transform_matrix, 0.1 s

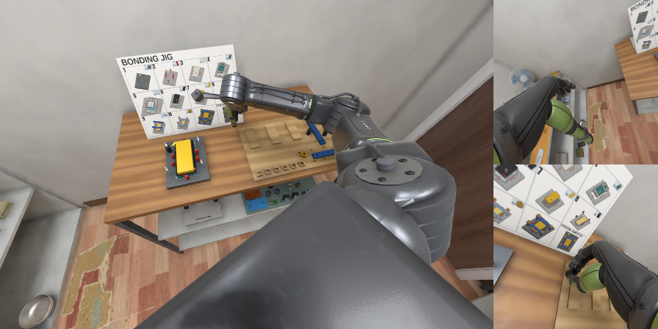R 520 -308 111, 0 0 -100, 81 -59 0, 10, tips 15 34 124, 24 59 125, 6 58 125, -10 43 56, -22 42 50. L 402 370 478, 0 0 -100, -100 0 0, 96, tips 15 12 123, 21 -106 124, 4 -106 125, -13 -107 122, -28 -104 102. Base. Head -37 56. Camera 79 -42 581, 45 -33 -83, -60 -80 0
right matrix: 0.592 0.806 0.000 0.520 0.806 -0.592 -0.001 -0.308 -0.001 0.000 -1.000 0.111; gripper: 0.010; thumb: 0.015 0.034 0.124; index: 0.024 0.059 0.125; middle: 0.006 0.058 0.125; ring: -0.010 0.043 0.056; little: -0.022 0.042 0.050
left matrix: 0.000 -1.000 -0.003 0.402 -1.000 0.000 0.001 0.370 -0.001 0.003 -1.000 0.478; gripper: 0.096; thumb: 0.015 0.012 0.123; index: 0.021 -0.106 0.124; middle: 0.004 -0.106 0.125; ring: -0.013 -0.107 0.122; little: -0.028 -0.104 0.102
base: 0.000 0.000 0.000
head: -0.638 0.981

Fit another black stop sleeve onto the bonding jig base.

right matrix: 0.595 0.803 0.000 0.536 0.803 -0.595 -0.001 -0.260 -0.001 0.001 -1.000 0.118; gripper: 0.000; thumb: 0.016 0.047 0.120; index: 0.023 0.054 0.123; middle: 0.006 0.051 0.122; little: -0.021 0.042 0.050
left matrix: 0.000 -1.000 -0.003 0.402 -1.000 0.000 0.000 0.370 0.000 0.003 -1.000 0.478
